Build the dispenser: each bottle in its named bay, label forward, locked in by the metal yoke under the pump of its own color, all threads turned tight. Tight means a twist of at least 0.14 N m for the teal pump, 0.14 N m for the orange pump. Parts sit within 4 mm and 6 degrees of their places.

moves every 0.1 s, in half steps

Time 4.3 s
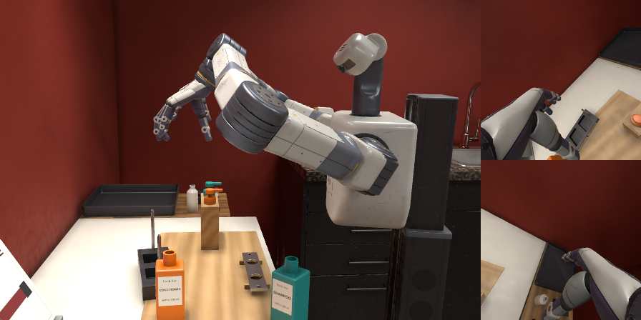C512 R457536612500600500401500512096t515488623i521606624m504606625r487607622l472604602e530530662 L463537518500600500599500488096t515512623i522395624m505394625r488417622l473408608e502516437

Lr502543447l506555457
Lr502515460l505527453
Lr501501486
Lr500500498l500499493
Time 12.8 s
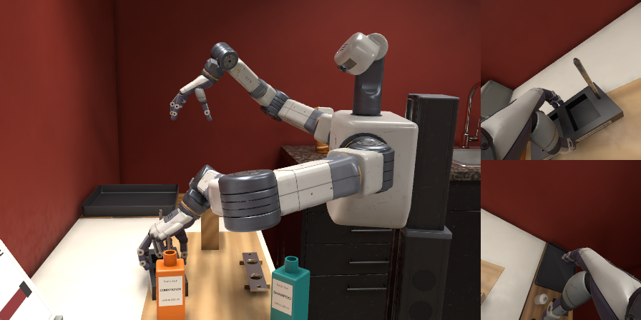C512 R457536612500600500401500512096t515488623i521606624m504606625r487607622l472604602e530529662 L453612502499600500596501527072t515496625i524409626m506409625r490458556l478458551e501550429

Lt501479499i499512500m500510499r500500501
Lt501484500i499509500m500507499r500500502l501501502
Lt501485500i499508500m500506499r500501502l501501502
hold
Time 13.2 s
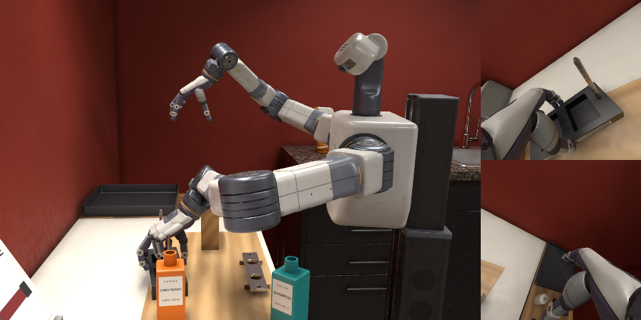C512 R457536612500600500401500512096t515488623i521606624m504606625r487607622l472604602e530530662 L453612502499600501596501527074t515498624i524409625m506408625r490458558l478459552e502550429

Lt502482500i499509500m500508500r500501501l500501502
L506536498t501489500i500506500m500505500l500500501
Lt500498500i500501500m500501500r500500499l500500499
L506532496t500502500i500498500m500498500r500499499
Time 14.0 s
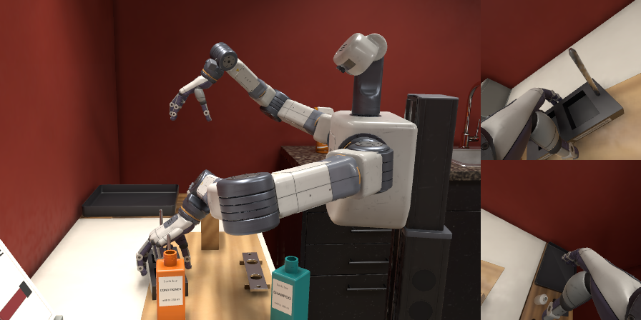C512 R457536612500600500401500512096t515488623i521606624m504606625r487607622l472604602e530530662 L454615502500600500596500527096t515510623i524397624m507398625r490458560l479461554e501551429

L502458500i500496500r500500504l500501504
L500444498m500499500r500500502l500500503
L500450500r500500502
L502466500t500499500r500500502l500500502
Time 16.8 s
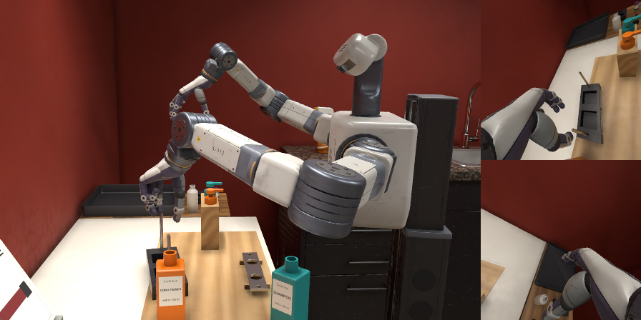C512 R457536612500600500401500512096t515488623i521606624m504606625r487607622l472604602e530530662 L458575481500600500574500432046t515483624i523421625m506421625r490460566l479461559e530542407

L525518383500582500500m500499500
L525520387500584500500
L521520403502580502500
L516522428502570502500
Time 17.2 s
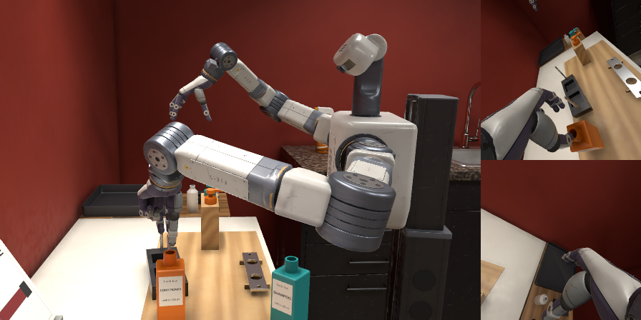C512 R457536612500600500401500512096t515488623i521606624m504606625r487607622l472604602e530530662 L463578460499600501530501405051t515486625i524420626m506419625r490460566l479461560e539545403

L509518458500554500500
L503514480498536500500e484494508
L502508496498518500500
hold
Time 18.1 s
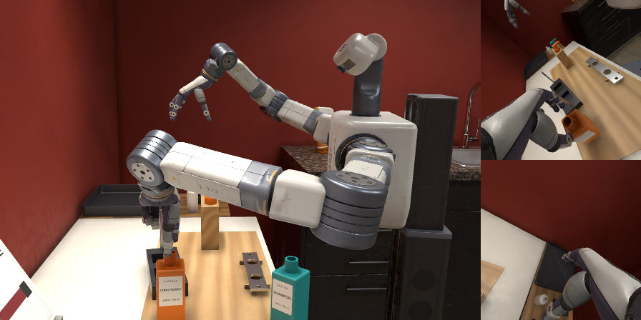C512 R457536612500600500401500512096t515488623i521606624m504606625r487607622l472604602e530530662 L463581456500600501509501400051t515486625i524420626m506419625r490460566l479461560e537545404

L500530500t500495500i500505500m500505500
L500536500t500496500i500506500m500505500
L500530500t500496500i500506500m500505500
L500522500t500496500i500506500m500505500
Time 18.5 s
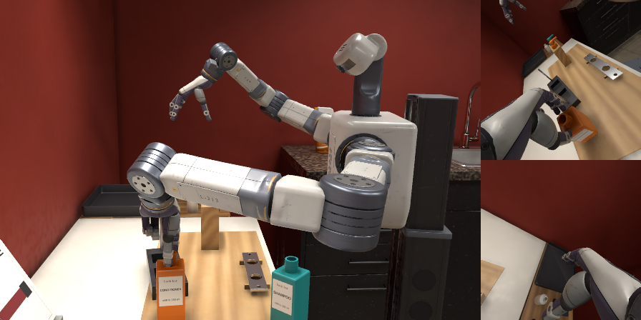C512 R457536612500600500401500512096t515488623i521606624m504606625r487607622l472604602e530530662 L463587456500600500509500400036t515480625i524428626m506427625r490460566l479461560e538546404

L500510500t500496500i500506500m500505500
Lt500495500i500506500m500505500
Lt500495500i500506500m500505500
Lt500495500i500506500m500505500
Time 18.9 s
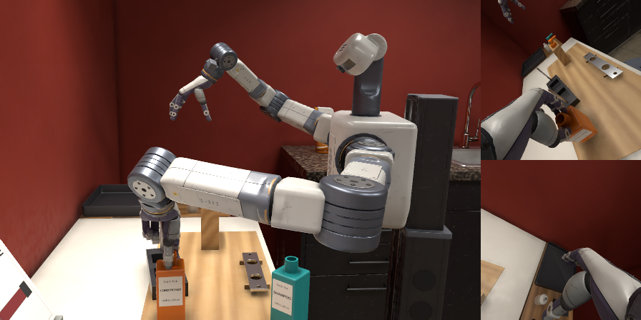C512 R457536612500600500401500512096t515488623i521606624m504606625r487607622l472604602e530530662 L463589457500600500509500400025t515474625i524436626m506433625r490460566l479461560e538546404

Lt500495500i500506500m500505500
Lt500500499i500501499m500505500
Lm500505500
Lt500500499m500505500
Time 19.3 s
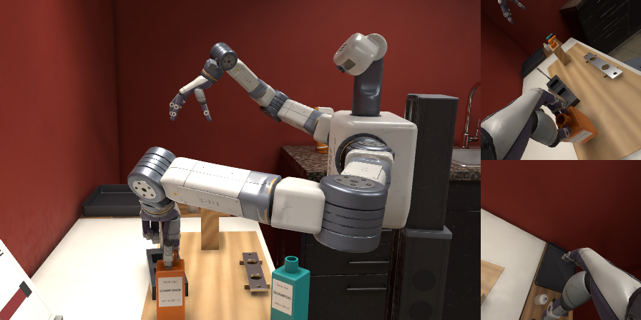C512 R457536612500600500401500512096t515488623i521606624m504606625r487607622l472604602e530530662 L463589457500600500509500400021t515474625i524437626m506438625r490460566l479461560e538546404

L500492500t500490498i499506499m500501499r500500499l500500499
L500480500t501483496i499509498m500503497r500500497l500500497
L496460502500494500500t501487498i499506499m500501498l501500497
L486448506500482498500t502487497i499508498m500504498r500500497
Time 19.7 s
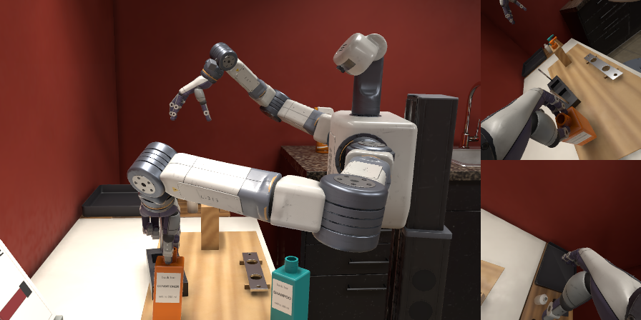C512 R457536612500600500401500512096t515488623i521606624m504606625r487607622l472604602e530530662 L463585456500600500510500401018t514472624i525438626m507439625r490460564l479461557e538546404

L467446519502464498500t502486497i498509497m499505498r500500497l501499497
L445454534504448496500t502485496i498511497m499507498r500500497
L417468550506432496500t503483495i497512496m499507497r500500497
L400486561506422494500t503481494m500507497r500500497l500500498e441484528
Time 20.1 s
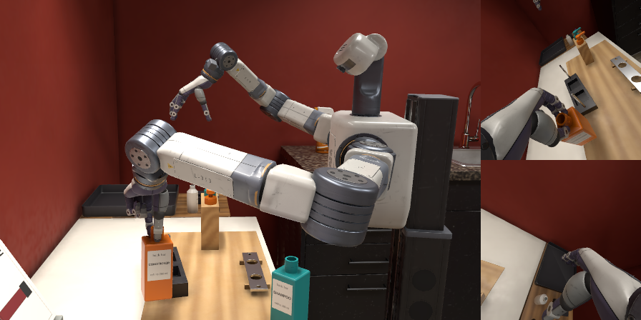C512 R457536612500600500401500512096t515488623i521606624m504606625r487607622l472604602e530530662 L454576462502600502540501408017t514472624i524438626m506440625r490460561l479460555e533544406

L396496571504416494500t503479494i497513496l500500498e435478534
L408498577504416492500r500499497l500500498
L442498588504416492500t503480494l500499498
L479498599502416492500
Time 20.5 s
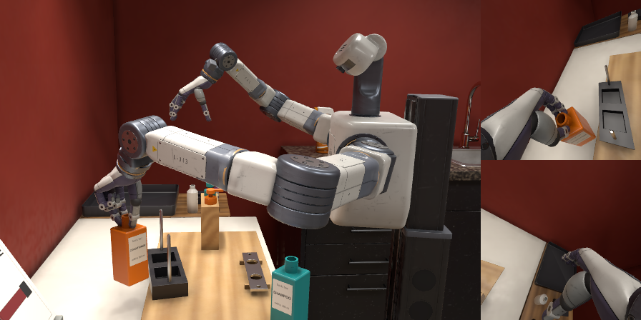C512 R457536612500600500401500512096t515488623i521606624m504606625r487607622l472604602e530530662 L437576477505600507582500443017t515471624i524438626m506440624r490459558l479460552e521540413

L517498608502416492500i498514495r499499499
L539498609502420490500
L549498607502426490500e443462554
L545498597500432490500r500499499l500499499e440460562
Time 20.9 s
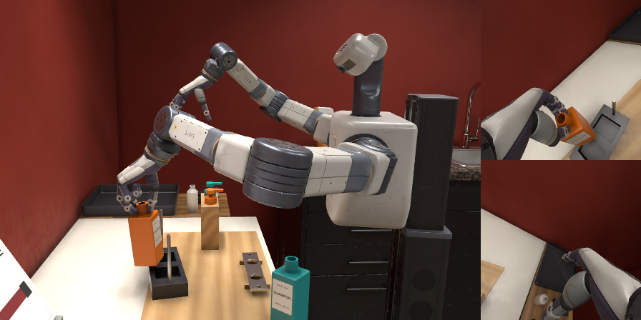C512 R457536612500600500401500512096t515488623i521606624m504606625r487607622l472604602e530530662 L443575497507599511599494491017t514471624i524438626m506440624r490458557l478459551e511534421

L534500575500448492500e448466559
L523500549502464494500
L513500524502480496500
hold
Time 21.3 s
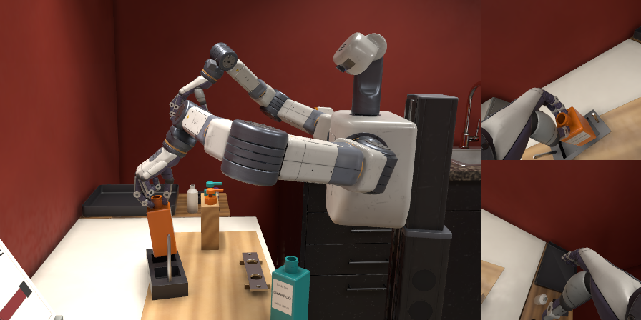C512 R457536612500600500401500512096t515488623i521606624m504606625r487607622l472604602e530529662 L448575508507599513598490518017t514471624i524438626m506440624r490458556l478458551e503530430

hold
hold
hold
L500502500502498502500
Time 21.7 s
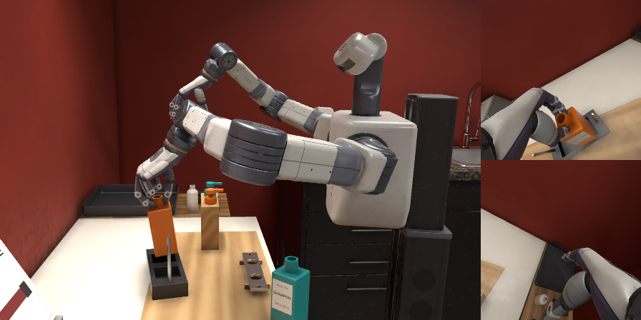C512 R457536612500600500401500512096t515488623i521606624m504606625r487607622l472604602e530529662 L448575508508599514598490519017t514471624i524438626m506440624r490458556l478458551e503529430

L502506500504494504500
L502514498506490506500
L502520498508488506500
L500520496508490504500
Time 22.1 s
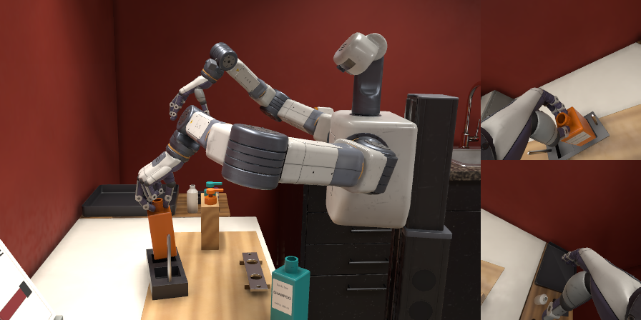C512 R457536612500600500401500512096t515488623i521606624m504606625r487607622l472604602e530529662 L448578508503598518597492525017t514471624i524438626m506440624r490458556l478458551e504531429

L500518496
L496510492
L494508490t504480494i497515494m500506498r500499500
L494506490498500502500
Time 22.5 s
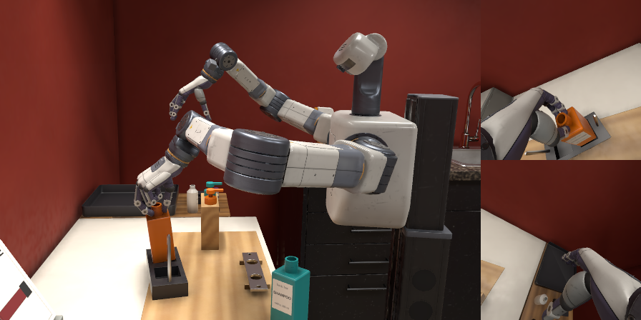C512 R457536612500600500401500512096t515488623i521606624m504606625r487607622l472604602e530529662 L447580507503598519596492526017t515471624i524438626m506440625r490457556l478458551e504533427

L498510494
L502512502496500502500
L506514510492500504500
L508514518490500506500
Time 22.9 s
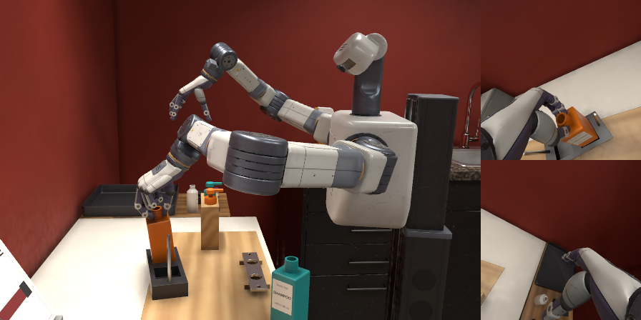C512 R457536612500600500401500512096t515488623i521606624m504606625r487607622l472604602e530529662 L447582507501599517596494526017t515471624i524438626m506440625r490457556l478458551e504533428

L511514522488500508500
L511516522488500506500
L511518520486500506500
L508516516488500506500
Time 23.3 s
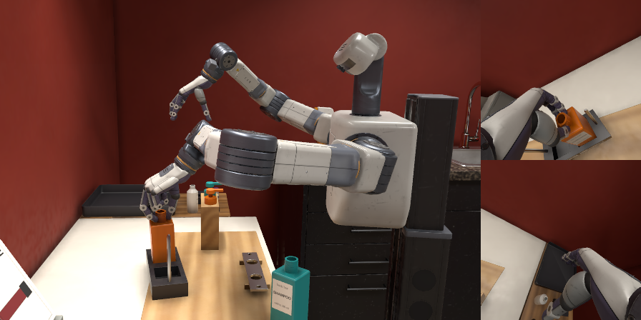C512 R457536612500600500401500512096t515488623i521606624m504606625r487607622l472604602e530529662 L449585510497600509597501526017t515471624i524438626m506440625r490457556l478458551e500533433

L506510510492500504500
L504504506
hold
hold
hold
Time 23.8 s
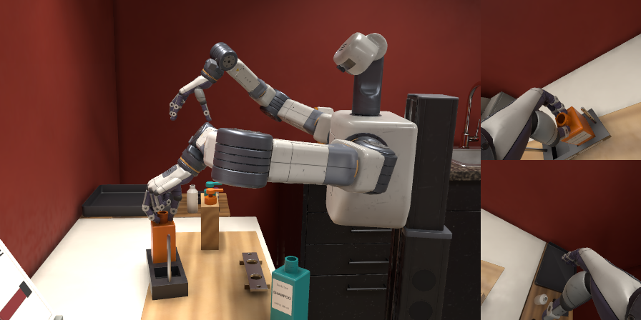C512 R457536612500600500401500512096t515488623i521606624m504606625r487607622l472604602e530529662 L450587512495600506596504526017t515471624i524438626m506440625r490457556l478458551e498533435

hold
L500500500t502490498i499508498m500503499
Lt501500500i500500501m500501500
L500498500t500502500i500498500m500498500
L500496500t500504500i500496500m500496500e502490500
L500490500t500509500i500489499m500487500r500501502l500501501
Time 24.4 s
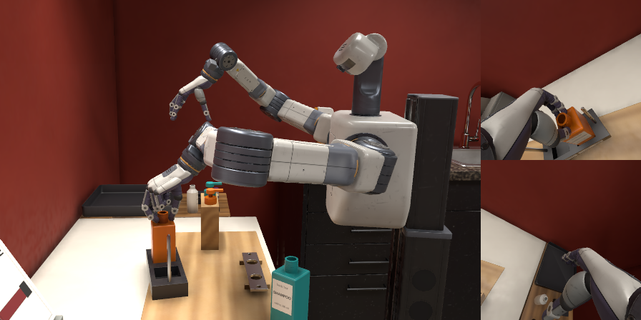C512 R457536612500600500401500512096t515488623i521606624m504606625r487607622l472604602e530530662 L450586512495600506596504526024t515475625i524435626m506437625r490457556l478458551e499532435

L500482500t500516499i500482499m500480500r500500504l501503503
L504464496498506500500t500511499i500486499m500485500r500501503l500501504
L510448492498512500500t500506500r500502506l500501503
L529442477498526502500i500499500l500501506
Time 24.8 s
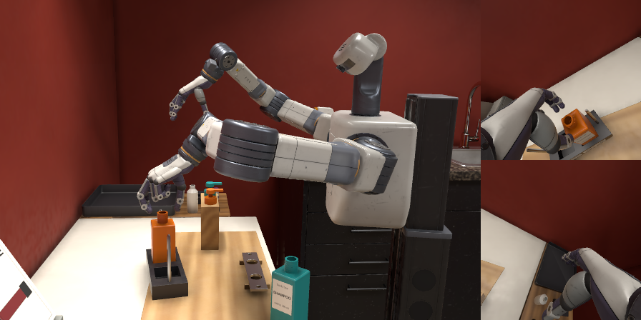C512 R457536612500600500401500512096t515488623i521606624m504606625r487607622l472604602e530530662 L451579511495600505598504521053t515488624i524419625m506420625r490459562l478460555e500530434

L551454461498536500500t500499500r500500504
L576474438496546500500t500499500r500500502
L592492421496552500500r500500502
L604504413496556500500
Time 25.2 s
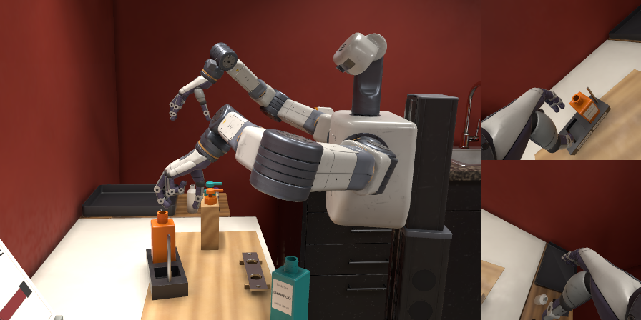C512 R457536612500600500401500512096t515488623i521606624m504606625r487607622l472604602e530530662 L466574499495600504599505490052t515487624i524420625m506420625r490459565l478461559e516532417

L608508413496554500500
L610508413496556498500
L608508413496556498500
L608508413496556498500
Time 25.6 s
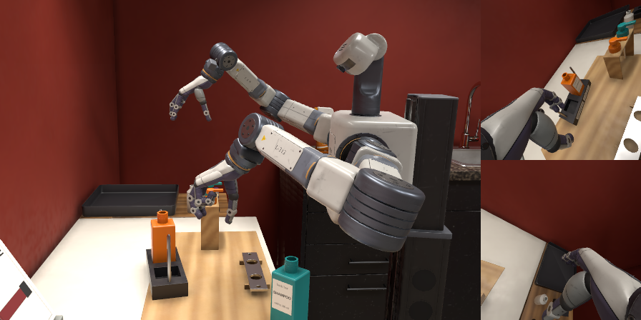C512 R457536612500600500401500512096t515488623i521606624m504606625r487607622l472604602e530530662 L484575484497600503591504459052t515487624i524420625m506420625r490459565l478461559e548544401

L608510413496554498500e678582487
L608508411496556498500
L608508411498556496500
L604510413498556496500e629572534
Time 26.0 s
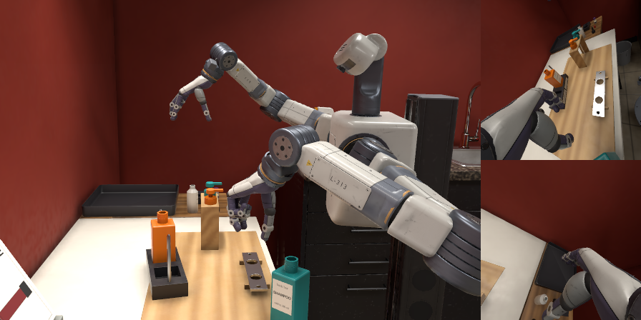C512 R457536612500600500401500512096t515488623i521606624m504606625r487607622l472604602e530530662 L507577465498600501568502426052t515487624i524420625m506420625r490459565l478461559e581559401

L600510417498556496500e601564539
L582512432498552496500e567546532
L563514446498546496500e541526523
L537516467498534496500e518512512
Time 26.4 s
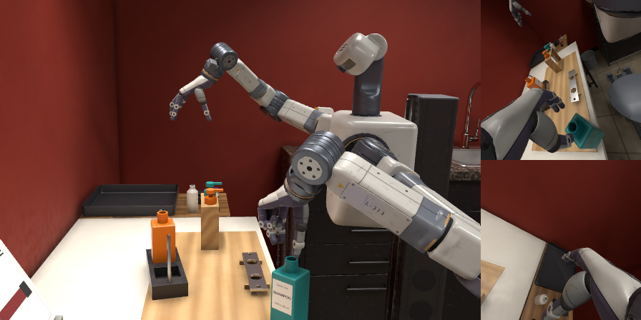C512 R457536612500600500401500512096t515488623i521606624m504606625r487607622l472604602e530530662 L521579454498600501544502410052t515487624i524420625m506420625r490459565l478461559e597569407

L518512482498522496500
hold
L500502498498504498500
L500500500
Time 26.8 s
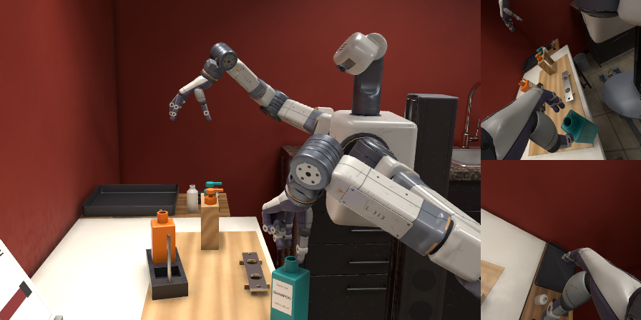C512 R457536612500600500401500512096t515488623i521606624m504606625r487607622l472604602e530529662 L523581452500600500534500406052t515487624i524420625m506420625r490459565l478461559e597570408

hold
hold
L500510500t500495500i500505500m500505500
L500518498
L500530498t500495500i500505500m500505500
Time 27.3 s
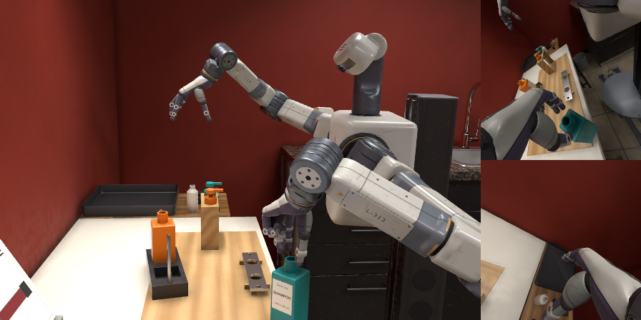C512 R457536612500600500401500512096t515488623i521606624m504606625r487607622l472604602e530529662 L523583451500600500534500406043t515483624i524424625m506424625r490459565l478461559e598570408

L502536498t500496500i500505500m500505500
L502532500t500496500i500505500m500505500
L500522500t500496500i500505500m500505500
Lt500496500i500505500m500505500
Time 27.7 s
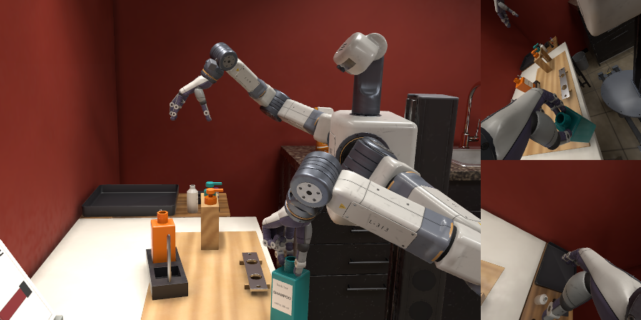C512 R457536612500600500401500512096t515488623i521606624m504606625r487607622l472604602e530529662 L524589451500600500534500406033t515478624i524430625m506430625r490459565l478461559e601570409

L500504500t500496500i500505500m500505500
Lt500496500i500505500m500505500
Lt500495500i500505500m500505500
Lt500495500i500505500m500505500
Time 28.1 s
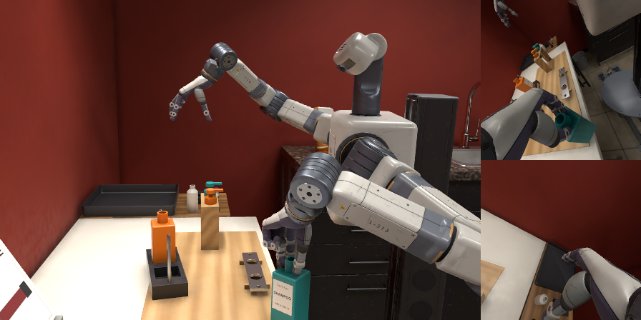C512 R457536612500600500401500512096t515488623i521606624m504606625r487607622l472604602e530529662 L524589451500600500534500406022t515474625i524436626m506436625r490459565l478461559e601571410

Lt500495500i500505500m500505500
Lt500499500i500501500m500501500
Lt500491498i499504499m500503499r500500499
L498494500t501483495i498507497m500506497r500500497l501499498e494506498
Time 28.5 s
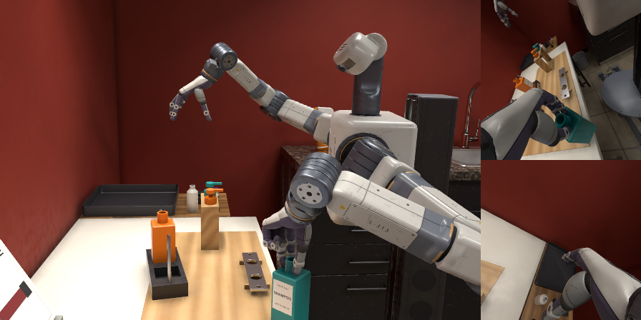C512 R457536612500600500401500512096t515488623i521606624m504606625r487607622l472604602e530529662 L524589451500600500534500406020t515472625i524437626m506437626r490459565l478461559e601571410

L496486502500496500500t502479493i498510496m500509496l501499497
L484470508500488498500r500500497
L469456519500476498500t502480494i499512497m499510496r500500497l501500498
L445442534498460498500l500500498
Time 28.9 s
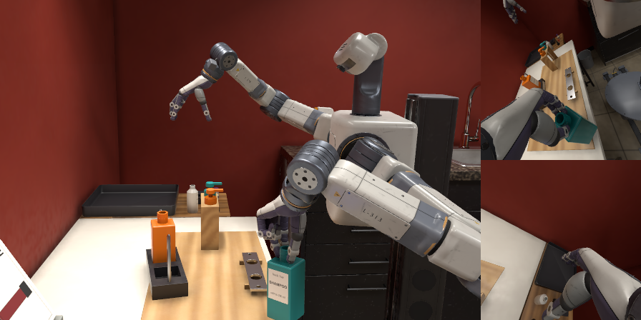C512 R457536612500600500401500512096t515488623i521606624m504606625r487607622l472604602e530529662 L520582454501600500544499410018t515471624i524437626m506438625r490459561l479460556e597569407

L423434546498446498500r500500497l500500498e413452458
L408430557496434496500e383434455
L400430561496428498500t503480494i497511496r500499497l500499498e361424464
L396430563496426498500e343412476
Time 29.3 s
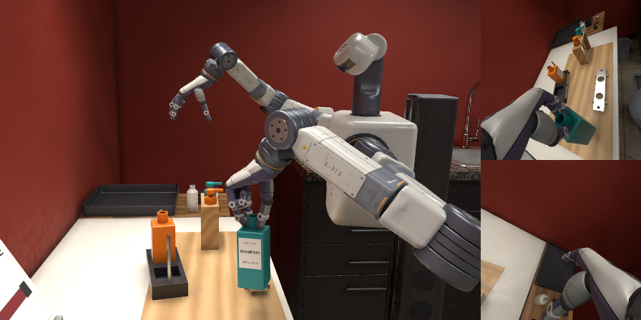C512 R457536612500600500401500512096t515488623i521606624m504606625r487607622l472604602e530529662 L502569464504600497577496437017t514471624i524438626m506438625r490459558l479460553e577557400

L396430563496426500500
L396430563496424498500r499499498l500499498
L396428563494424498500
L394428565494424500500e326398567
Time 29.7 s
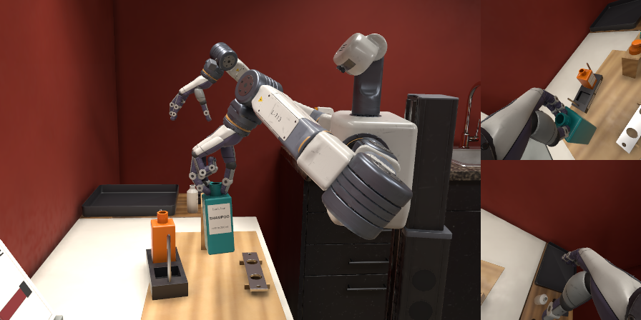C512 R457536612500600500401500512096t515488623i521606624m504606625r487607622l472604602e530530662 L483556476507600496598493481018t515471624i524438626m506439625r490458556l478459551e543539402

L396430563492424500500e342398588
L398430563492424500500e361398606
L400434563490424500500e387388619
L406450559490426500500e421384620
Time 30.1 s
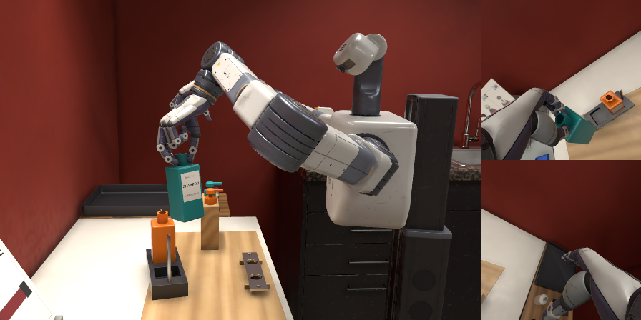C512 R457536612500600500401500512096t515488623i521606624m504606625r487607622l472604602e530529662 L463543488509599495595493530018t515471624i524438626m506439625r490458556l478458551e516520421

L417474548488424500500e449386619
L441518534490426500500e467410607
L463562519488426502500e477432595
L480602507488426502500e476458583
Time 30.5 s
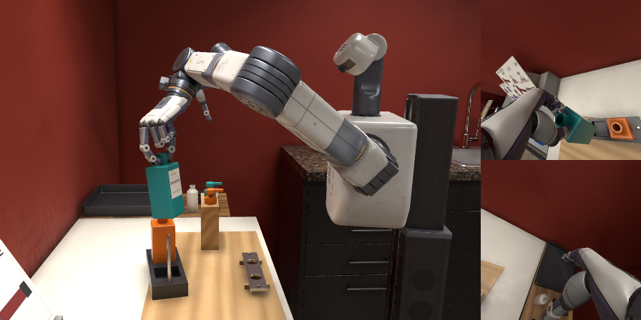C512 R457536612500600500401500512096t515488623i521606624m504606625r487607622l472604602e530530662 L453548494512599493570497571018t515471624i524438626m506439625r490458556l478458551e508502442

L492622500488426502500e462490573
L498624498490432502500e454520559
L500610498492442502500e451536547
L500580500494458502500
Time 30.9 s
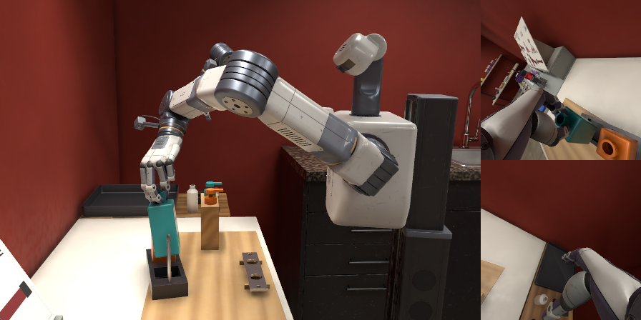C512 R457536612500600500401500512096t515488623i521606624m504606625r487607622l472604602e530530662 L452571494514599492534503594018t515471624i524438626m506439625r490458556l478458551e500503455

L500550500496472502500
L502524500
L502508500498496500500
hold
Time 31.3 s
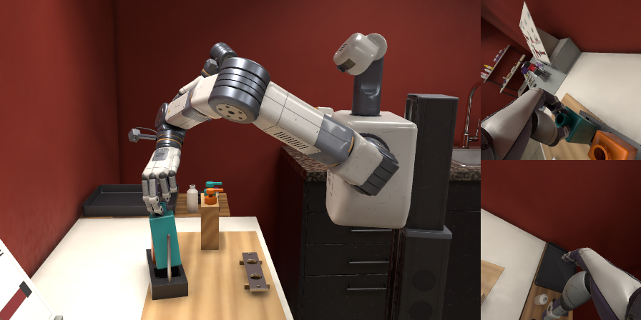C512 R457536612500600500401500512096t515488623i521606624m504606625r487607622l472604602e530530662 L452575494514599491526505597018t515471624i524438626m506439625r490458556l478458551e497506457

hold
hold
L500504500500496500500
L500512500498494500500
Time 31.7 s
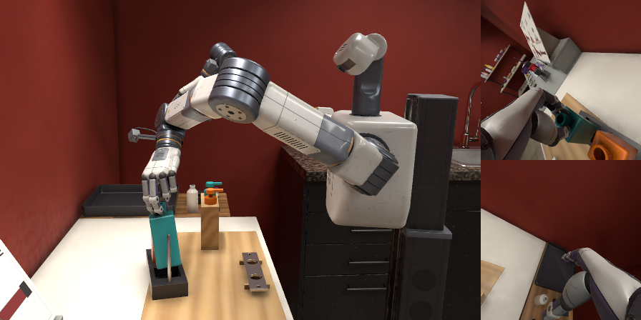C512 R457536612500600500401500512096t515488623i521606624m504606625r487607622l472604602e530530662 L452575494514599491525505597018t515471624i524438626m506439625r490458556l478458551e497506458

L500520500498492500500
L498524502496492500500
L496520504
L492514504
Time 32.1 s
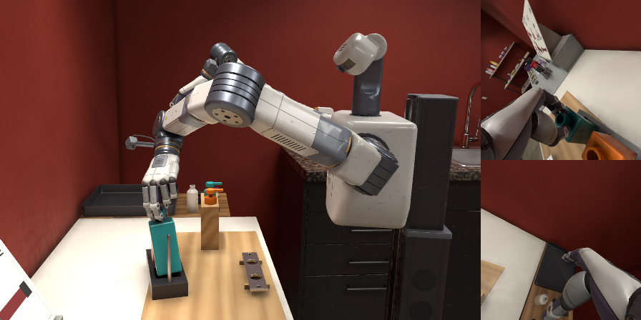C512 R457536612500600500401500512096t515488623i521606624m504606625r487607622l472604602e530530662 L452580495514598490520507598018t515471624i524438626m506439625r490458556l478458551e495508460

L490506506
L490504506
L494506504502500502500
L500510500502500504500
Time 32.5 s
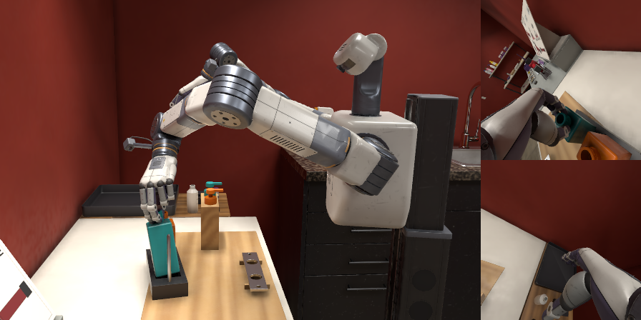C512 R457536612500600500401500512096t515488623i521606624m504606625r487607622l472604602e530530662 L450581495514599490520507598018t515471624i524438626m506439625r490458556l478458551e494509461

L508512496504500506500
L514514492504500508500
L516514490506500510500
L518514490506500512500
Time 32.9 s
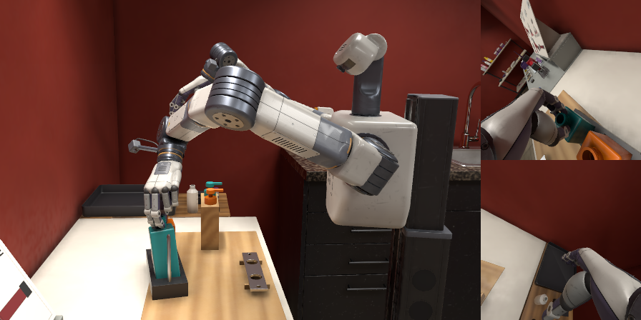C512 R457536612500600500401500512096t515488623i521606624m504606625r487607622l472604602e530530662 L452583494509599493520505598018t515471624i524438626m506439625r490458556l478458551e495510457

L518516490506500512500
L520516489506500512500
L516514492506500510500
L510508494
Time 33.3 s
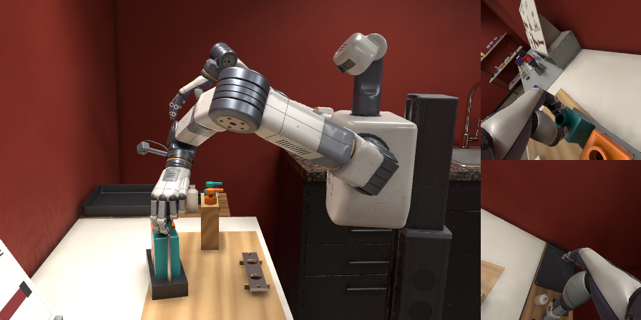C512 R457536612500600500401500512096t515488623i521606624m504606625r487607622l472604602e530530662 L455587492501600497520502598018t515471624i524438626m506439625r490458556l478458551e497510452

L504504498502500502500t504480494i498512496r500499500
hold
hold
L500502500
Ri501500500r500492501l500499501
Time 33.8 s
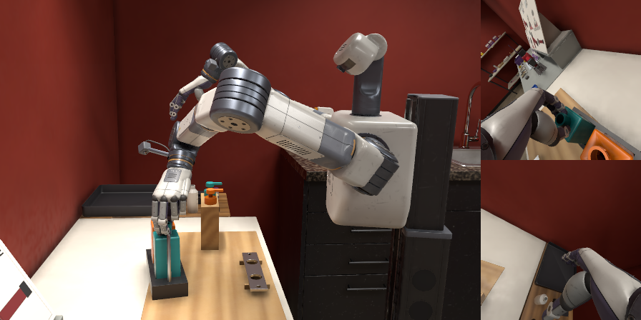C512 R457536612500600500401500512096t515488623i521606624m504606625r487607622l472604602e530530662 L456587492500600498520502598018t515471624i524438626m506439625r490457556l478458551e497510451

Ri502500500m501500500r500462496l502480507
Rm502500500r502437471l505448498
Ri502500500m502500500r502446450l507437471
Rr502473451l505458452
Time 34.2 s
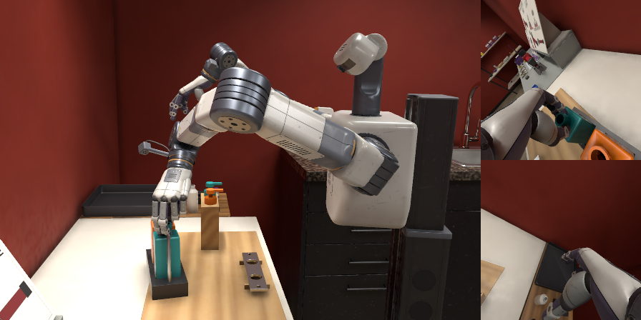C512 R457536612500600500401500512096t515488623i523605624m505606625r488554607l475566607e530530662 L456587492501600498520502598018t515471624i524438626m506439625r490457556l478458551e497510451

Rr501495472
Rl501500484
Rl501500498
R502504494t500511501i500485501m500488500r500500498l500500497 Lt501490497i499506498m500504498
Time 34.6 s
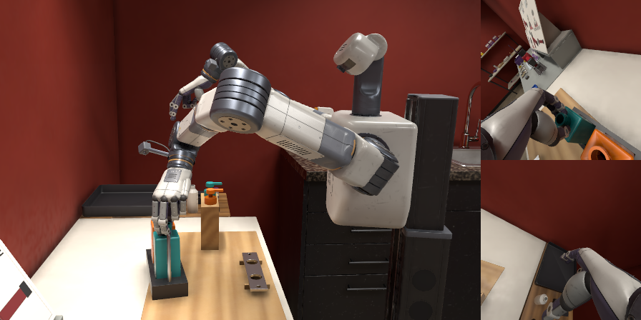C512 R457536612500600500401500512096t515488623i524605624m506606625r490540567l479539562e530530662 L456587492501600498520502598018t515471624i524438626m506439625r490457556l478458551e497510451

R508508484t500512501 L500500500t500501500i500501500m500501500
R517520462500498500500t500513501i500487500m500488500r500500499 L500498500t500502500i500498500m500498500
R530532437500496500500t500512500i500491500m500488500 Lt500504500i500495500m500496500
R542546413t500506500i500495500m500490500 L498494500t500509500i500488500m500488500r500501502l500501501
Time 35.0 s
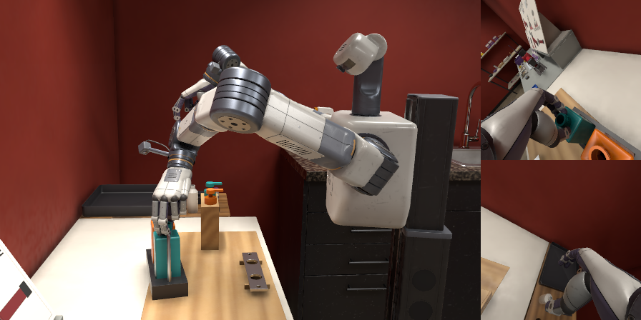C512 R460539605500600500401500511072t515503624i524588625m506591625r490540566l478539560e529530661 L456586492501600498520502598023t515474624i524436626m506437625r490457556l478458551e497510451

R551554397500494500500t500505500i500496500m500495500 L498486500t500516500i500482500m500481500r500501504l500501504e506488502
R557560384500494500500t500503500 L500468498500502502500t500511500i500487500m500486500l500501503e512480498
R559562382500494498500t500513500i500494500m500496499r500501498l501501498 L502448494500504502500r500501506l501501505e520472491
R559564380500494498500t500503500i500498500m500497500r500501500l501500500 L503430480500506500500
